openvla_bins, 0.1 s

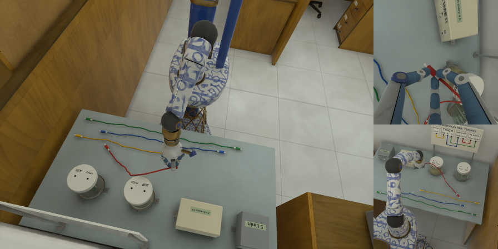R -62 181 958, -2 77 64, -78 39 -49, 12, tips 0 -21 146, 10 4 147, -9 3 146. Base. Camera 1102, 7 -52 -85

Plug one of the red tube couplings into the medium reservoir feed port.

117 129 121 123 114 129 0 128 128 128 128 128 128 128 128 128 128 128 128
